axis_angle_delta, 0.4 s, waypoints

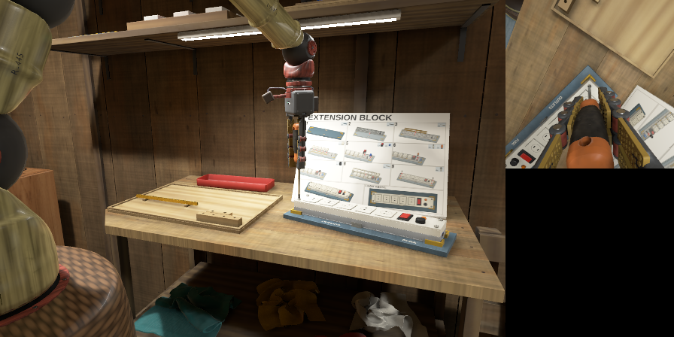R 698 -48 957, 1 0 -100, 64 77 0, 27. Base. Camera -48 -530 1130, 74 64 -21, 65 -76 -2

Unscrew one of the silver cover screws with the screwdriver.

position: -0.1 0.0 -0.4; rotation: -0.01 0.00 1.00 52.3; gripper: 0.0
base: 0.0 0.0 0.0
